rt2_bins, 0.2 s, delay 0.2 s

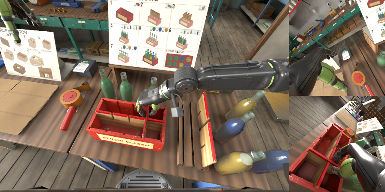R 364 -11 149, -1 2 -100, 16 99 2, 16, tips 15 31 124, 24 62 125, 6 62 125, -10 40 66, -21 39 60. L 522 388 415, 0 0 -100, -100 -1 0, 96, tips 15 12 123, 21 -106 124, 4 -106 125, -13 -107 122, -28 -104 102. Base. Head 0 52. Camera 99 2 600, 62 0 -79, 0 -100 0

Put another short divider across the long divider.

0 116 96 137 128 128 128 208 128 128 128 128 128 128 128 128 128 128 128 128 128 128 128 128 128 128 128 128 128 0 128 128 128 128 128 128 128 128 128 128 128 128 128 128 128 128 128 128 128 128
